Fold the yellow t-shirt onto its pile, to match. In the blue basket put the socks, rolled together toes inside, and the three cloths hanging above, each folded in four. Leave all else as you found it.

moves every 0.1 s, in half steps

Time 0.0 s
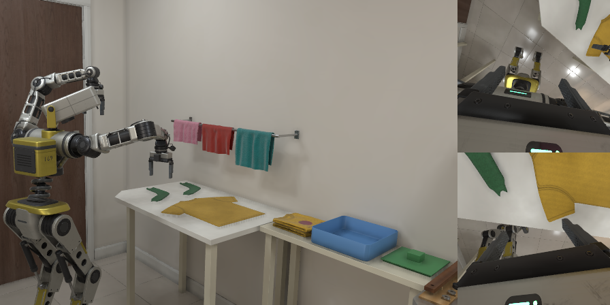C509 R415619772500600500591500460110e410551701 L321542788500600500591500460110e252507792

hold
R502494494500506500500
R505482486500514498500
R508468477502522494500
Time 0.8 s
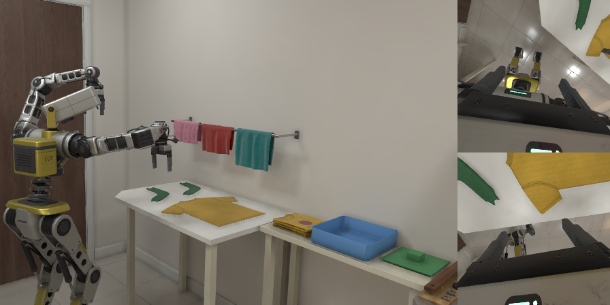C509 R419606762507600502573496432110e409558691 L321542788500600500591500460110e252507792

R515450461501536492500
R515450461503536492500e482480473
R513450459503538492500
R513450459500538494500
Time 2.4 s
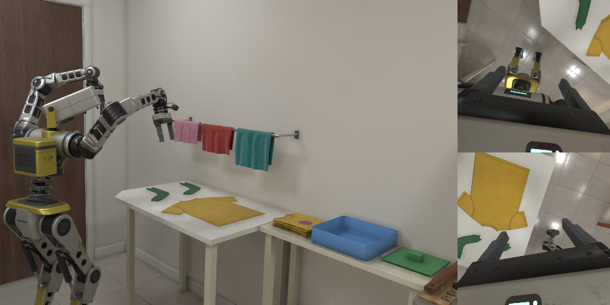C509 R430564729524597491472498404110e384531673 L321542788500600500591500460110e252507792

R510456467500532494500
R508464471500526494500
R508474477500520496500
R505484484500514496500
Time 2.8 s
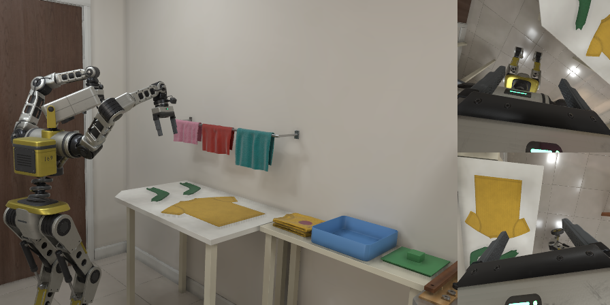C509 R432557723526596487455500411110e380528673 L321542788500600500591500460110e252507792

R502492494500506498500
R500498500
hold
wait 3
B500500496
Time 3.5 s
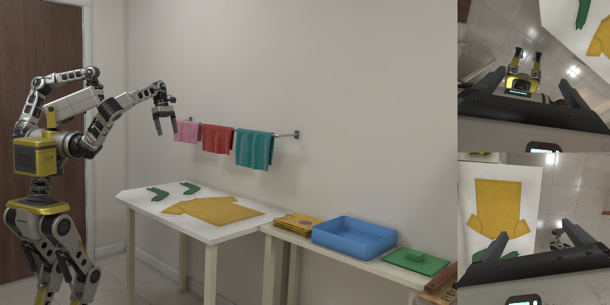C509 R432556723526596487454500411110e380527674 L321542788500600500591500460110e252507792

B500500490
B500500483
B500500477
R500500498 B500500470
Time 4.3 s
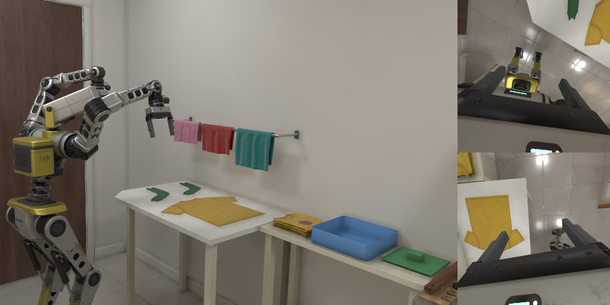C509 R429556698523596482440500420110e369527658 L331542782500600500583500445110e263507797

R500500498 B500500441
L502500498 B500500436
B500500432
B500500428
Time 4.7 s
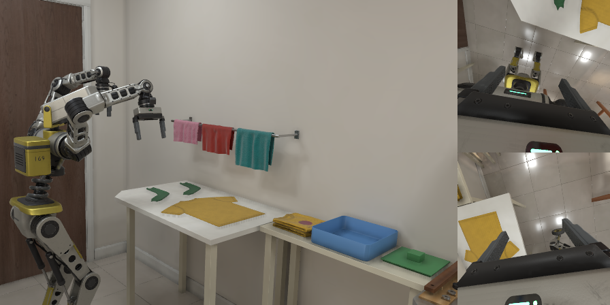C509 R421556671520596478426500433110e354527644 L340542772500600500572500430110e277507800

B500500425
B500500421
B500500419
B500500417
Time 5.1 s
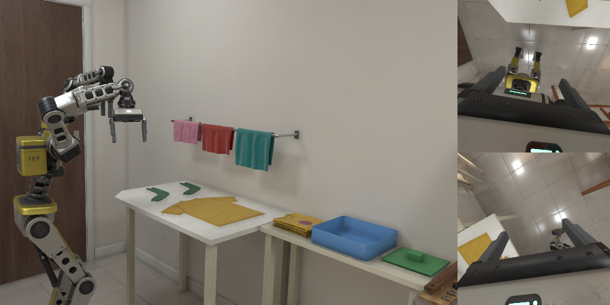C509 R404556641514596474412500452110e333527630 L349542758500600500553500415110e293507800

B500500415
B500500414
R498500500 B500500414
B500500414
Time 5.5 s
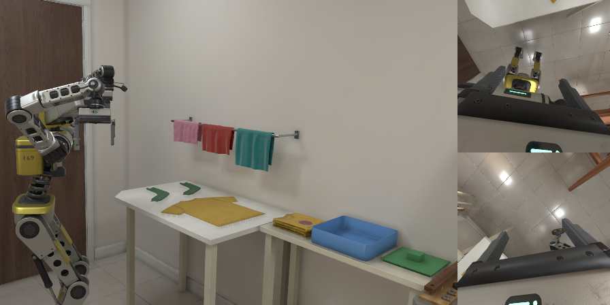C509 R378556614507596472403500476110e307527621 L354542741500600500530500405110e311507795

B500500415
B500500416
B500500417
B500500420
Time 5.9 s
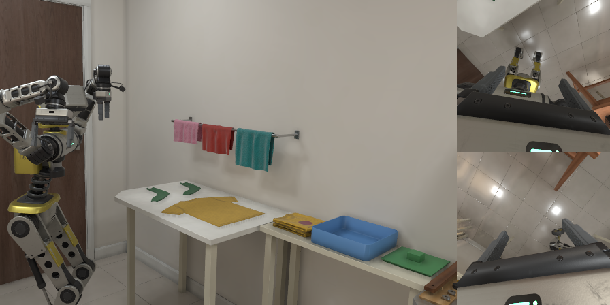C509 R347556595500596471400500501110e279527619 L355542724500600500506500400110e327507787

B500500423
B500500426
B500500429
B500500434
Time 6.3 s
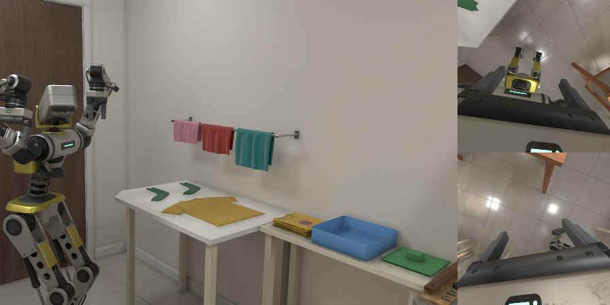C509 R316556584494596471403500523110e255527623 L353542708500600500483500401110e339507776

B500500438
R502500500 B500500443
B500500449
B500500455
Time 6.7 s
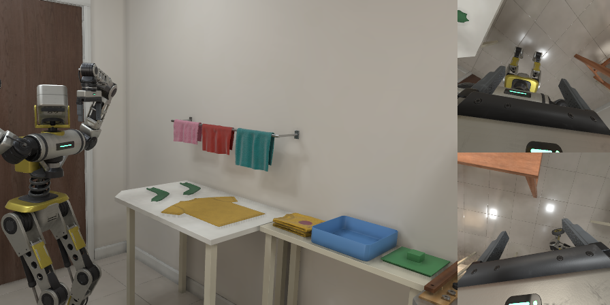C509 R291556581489596473408500539110e238527630 L348542697500600500467500406110e347507766

L500500502 B500500460
B500500466
R502498500 B500500473
B500500480
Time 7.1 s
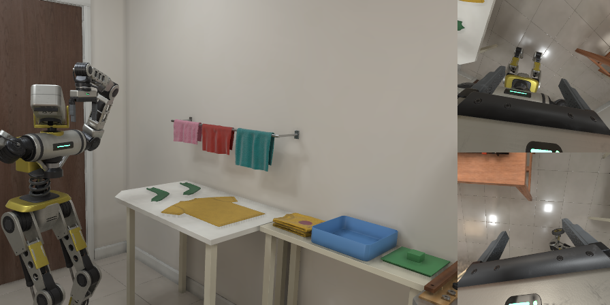C509 R275556582486596474413500549110e228527636 L345542691500600500457500410110e350507760

R502500500 L502500500 B500500486
R502500500 B500500493
B503500498
B509500500
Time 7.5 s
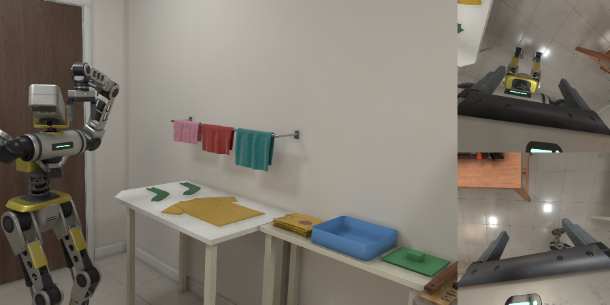C509 R272556582485596475414500551110e226527637 L344542689500600500455500411110e352507758

B519500500
B529500500
B539500500
B547500500
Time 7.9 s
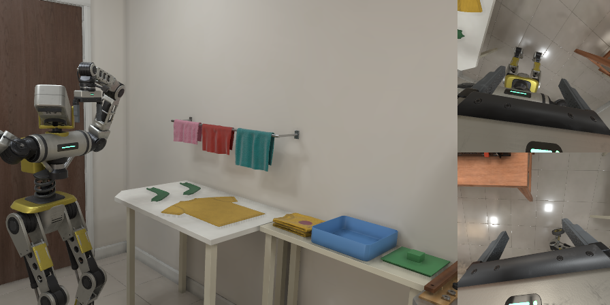C509 R280556578485596475414500551110e236527632 L352542685500600500455500411110e362507753

B553500500
B559500500
B564500500
B567500500
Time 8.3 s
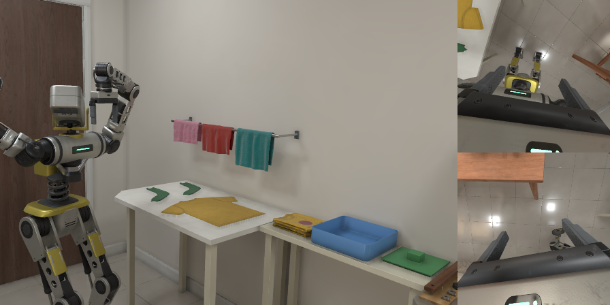C509 R304556565485596475414500551110e258527620 L376542673500600500455500411110e384507742

B569500501
B570500501
B570500500
B568500500
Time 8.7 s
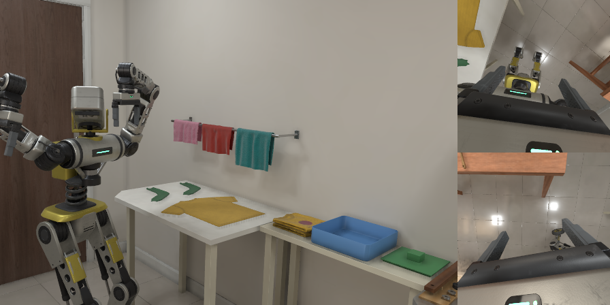C509 R331556552485596475414500551110e285527607 L403542659500600500455500411110e410507728

B564500500
B559500500
B553500500
B546500500
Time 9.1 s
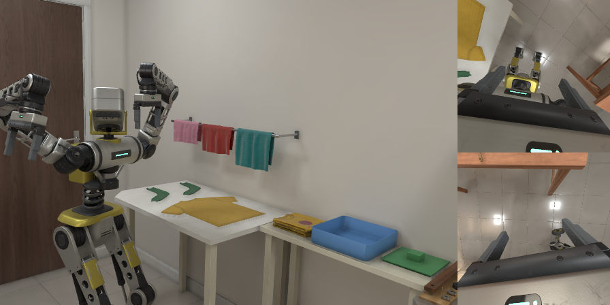C509 R355556540485596475414500551110e308527595 L426542647500600500455500411110e433507716

B537500500
B529500500
B520500500
B510500500
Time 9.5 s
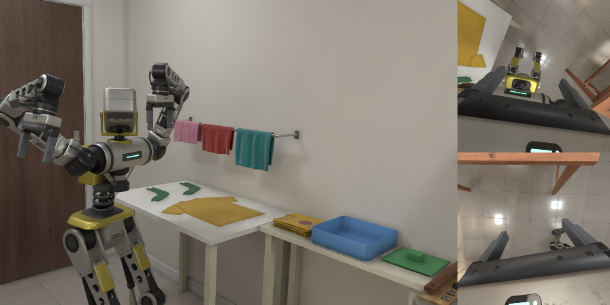C509 R366556534485596475414500551110e320527589 L438542641500600500455500411110e445507710

B503500503
B502500512
B504500523
B507500535
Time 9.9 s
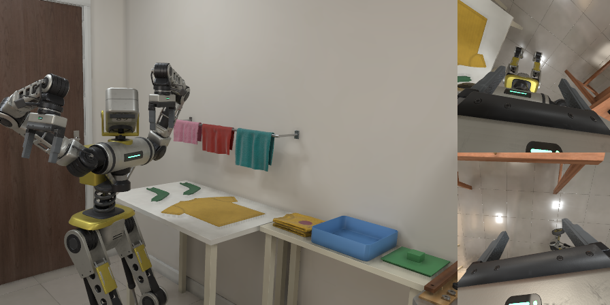C509 R372556533486596474412500548110e324527586 L440542643500600500458500409110e445507712

R504502498 L504500500 B509501545
R502500500 L502500502 B511501555
B512501563
R504500500 B514500570
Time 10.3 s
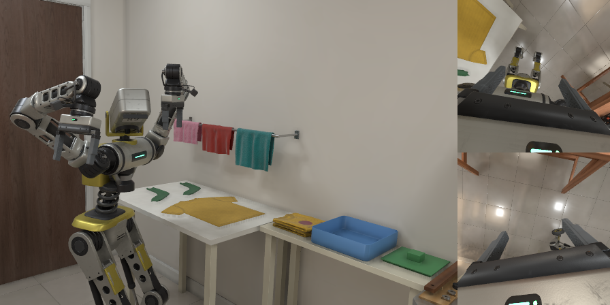C509 R400556532490596472406500534110e344527577 L449542651500600500473500404110e444507720

B515501574
R502500500 B515501578
L500500502 B515501579
B515501579
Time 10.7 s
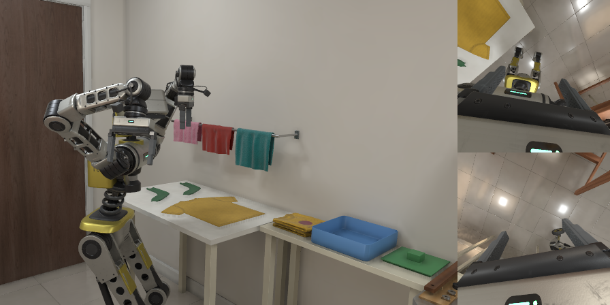C509 R439556538497596471401500511110e375527569 L460542666500600500495500400110e439507731

B515501577
B514501573
B513501567
B511501560
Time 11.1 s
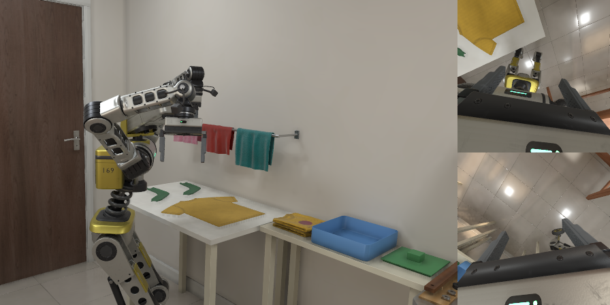C509 R474556552503596471401500489110e404527569 L467542681500600500517500401110e432507741

R498500500 B509501551
B508500541
R498500498 B506500531
R498500498 L500500498 B504500520
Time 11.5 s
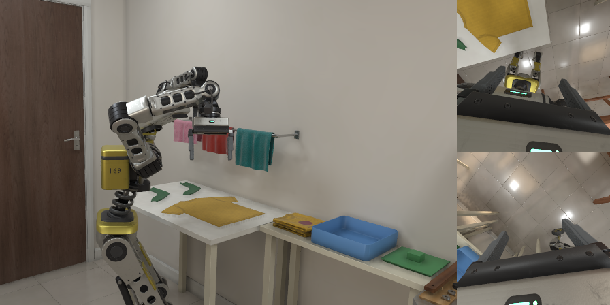C509 R493556564507596471403500477110e422527571 L469542691500600500530500404110e427507746

hold
R496500498 L498500498 B500500502
B500500501
B501500504
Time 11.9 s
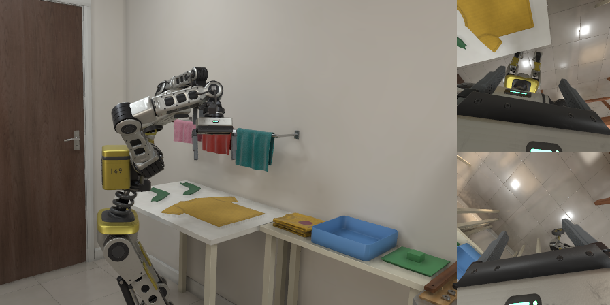C509 R495556565508596472403500475110e423527572 L469542692500600500531500405110e426507746

B501500505
B501500507
B502500508
B502500510
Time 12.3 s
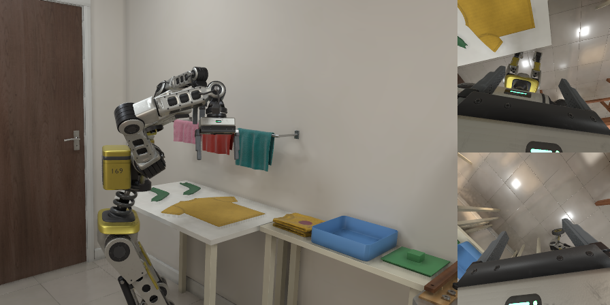C509 R497556567508596472404500473110e426527572 L469542693500600500533500406110e425507747

B502500511
B502500512
B503500513
B503500515
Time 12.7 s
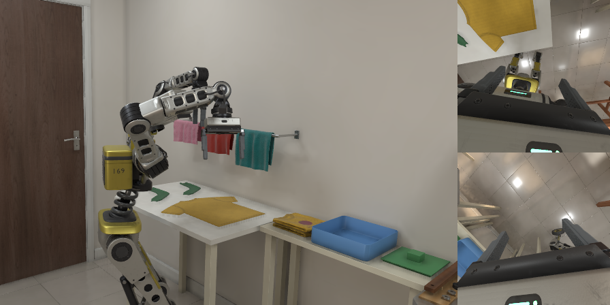C509 R502556571509596472405500470110e431527573 L470542696500600500536500407110e424507748

B503500516
B503500516
B503500516
B503500517
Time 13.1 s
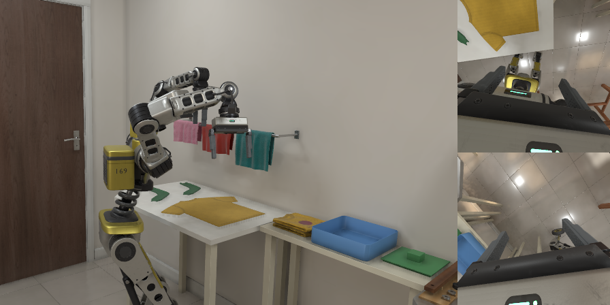C509 R509556576510596473406500465110e437527575 L470542700500600500541500409110e422507749

B503500518
B504500518
B504500518
B503500518
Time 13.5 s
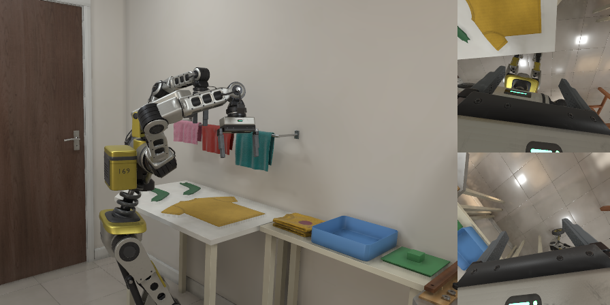C509 R515556583512596473408500460110e444527578 L470542704500600500545500411110e419507751

B503500518
B503500517
B504500517
B503500516
